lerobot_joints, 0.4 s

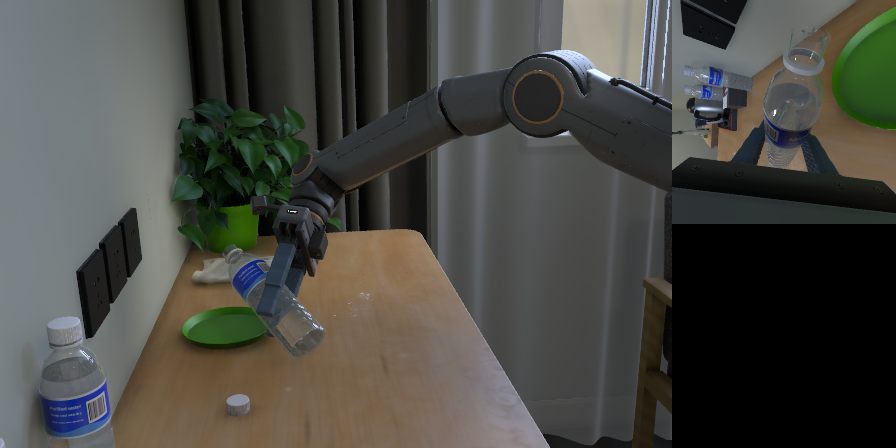R joints -51 58 59 50 86 143, 373 685 77, -73 31 -60, 59 -14 -79, 55. Torso joints 481. Camera -604 629 497, 96 -4 -27, -6 -100 -4
{"j1.pos": -50.8, "j2.pos": 58.4, "j3.pos": 58.5, "j4.pos": 50.3, "j5.pos": 85.5, "j6.pos": 143.1, "grip.pos": 43, "t1.pos": 480.7}

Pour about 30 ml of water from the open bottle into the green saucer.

{"j1.pos": -51.6, "j2.pos": 49.0, "j3.pos": 69.5, "j4.pos": 49.2, "j5.pos": 71.8, "j6.pos": 130.7, "grip.pos": 40, "t1.pos": 480.7}
